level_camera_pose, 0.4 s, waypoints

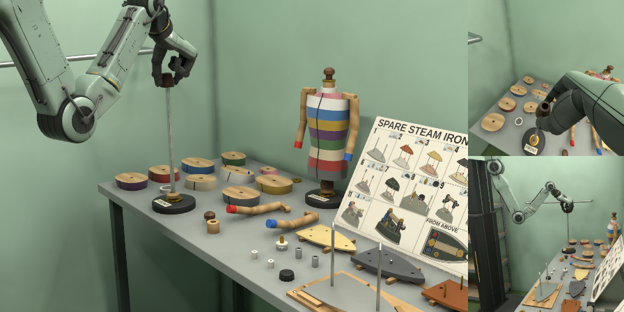R -182 235 1604, -27 92 30, 79 3 62, 19, tips 19 29 149, 20 80 150, 8 54 76, -13 52 68. Base. Camera 598, -1 27 96, 100 2 0
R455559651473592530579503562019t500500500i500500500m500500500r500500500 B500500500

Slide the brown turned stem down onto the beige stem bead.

R455561651473592530579503562004t503514497i501488497
